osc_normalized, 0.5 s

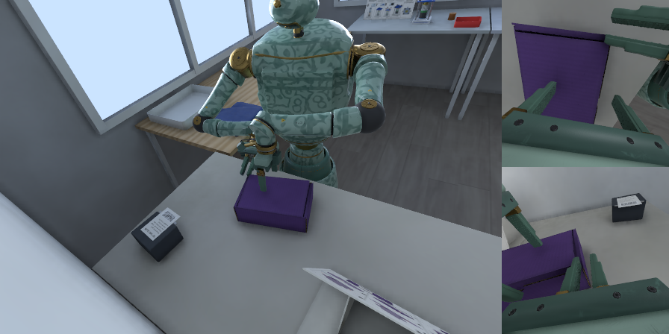R 465 -121 873, 94 -2 -33, -3 -100 -1, 18. L 487 -18 888, 7 -2 -100, -100 3 -7, 100. Base. Camera 1076 256 1508, -66 -38 -65, -37 91 -15

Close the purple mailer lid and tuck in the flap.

[0.020, -0.140, 0.081, -0.056, 0.279, 0.006, 0.68, -0.169, 0.020, -0.039, 0.021, 0.112, 0.145, -0.81, 0.000, 0.000, 0.000]
